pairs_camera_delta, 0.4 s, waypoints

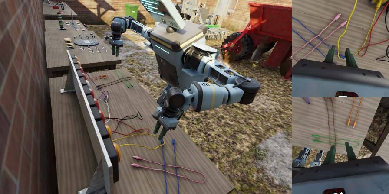R -249 -350 1272, -15 84 52, -79 -42 45, 32. L 59 178 740, -31 85 43, -47 -53 71, 32. Base. Camera 686, 9 -82 -57

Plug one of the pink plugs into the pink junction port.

R: position x=+0 y=+0 z=+0 rotation rx=-0.5 ry=+0.2 rz=+0.5 | L: position x=-4 y=+39 z=+23 rotation rx=+1.3 ry=-8.0 rz=-5.3 grip=-12 | base forward=+0 left=+0 turn_left=+0.0
